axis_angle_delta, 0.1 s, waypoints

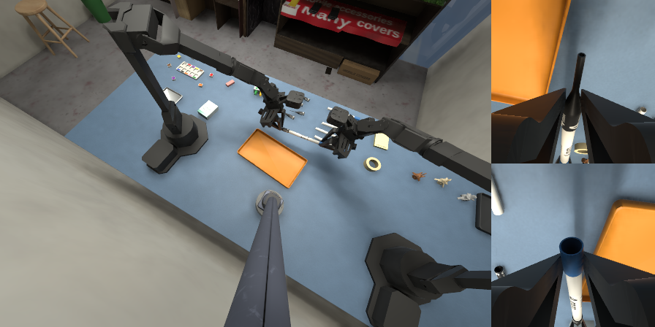R 289 -50 99, -4 48 -88, -99 -12 -2, 13. L 271 114 93, 4 -52 -85, 99 14 -4, 10. Camera -113 30 642, 30 20 -93, 54 -84 0

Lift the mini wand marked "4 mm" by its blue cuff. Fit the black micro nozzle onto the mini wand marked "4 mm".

right position: -0.1 0.1 0.0; rotation: 0.63 0.72 0.29 0.4; gripper: 0.9
left position: 0.0 0.0 0.0; rotation: 0.27 0.29 -0.92 0.4; gripper: 0.6
